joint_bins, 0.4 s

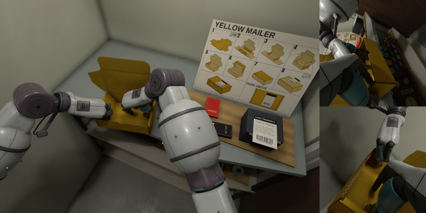R joints 44 16 -30 84 59 -80 -62, 709 -23 885, 18 2 -98, 2 100 2, 23, tips 21 28 153, 22 88 155, 9 55 93. L joints 30 27 -25 105 48 -65 -66, 687 116 906, 55 7 -83, -10 99 2, 9, tips 22 -37 152, 23 -78 154, 9 -55 79. Torso joints 558. Base. Camera 337 -177 1463, 58 9 -81, 14 -99 -1

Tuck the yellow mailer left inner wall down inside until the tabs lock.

128 128 128 128 128 128 128 53 128 128 128 128 128 128 128 128 128 127 128 128 126 128 129 125 14 128 126 128 129 130 127 128 128 129 128 128 128 128
